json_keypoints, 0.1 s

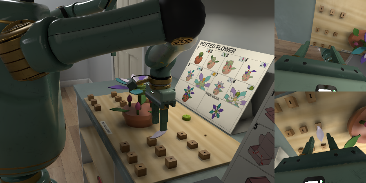R 427 -164 77, 1 0 -100, -1 100 0, 42. L 403 281 230, 1 1 -100, 1 -100 -1, 70. Base. Camera 97 -823 434, 34 88 -32, 93 -36 -1
{"right": {"points": [425.7, -164.8, 197.3, 427.4, -195.5, 77.2, 426.7, -133.2, 77.4]}, "left": {"points": [401.8, 280.1, 350.1, 403.6, 235.8, 229.8, 402.3, 326.1, 230.4]}, "base": [0.0, 0.0, 0.000]}

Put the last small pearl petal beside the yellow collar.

{"right": {"points": [426.2, -164.7, 193.3, 428.0, -195.4, 73.2, 427.1, -133.1, 73.4]}, "left": {"points": [401.8, 280.1, 350.0, 403.6, 235.9, 229.6, 402.3, 326.1, 230.3]}}
